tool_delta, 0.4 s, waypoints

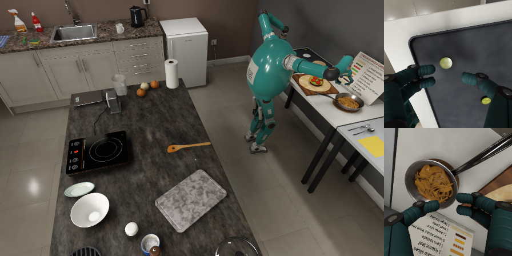R 1213 1100 1662, 21 98 -3, -72 17 67, 26, tips 0 -22 129, 12 21 131, -12 21 131. L 961 1229 2506, 1 100 0, 100 -1 8, 41, tips 0 30 130, 12 -28 131, -12 -28 131. Base. Camera 2151, 0 69 72, 100 0 0

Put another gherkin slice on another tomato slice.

R500500500500500500501t500500500i500500499m500500500 L496498558500500500499t500500500i500499500m500500500 B500500500
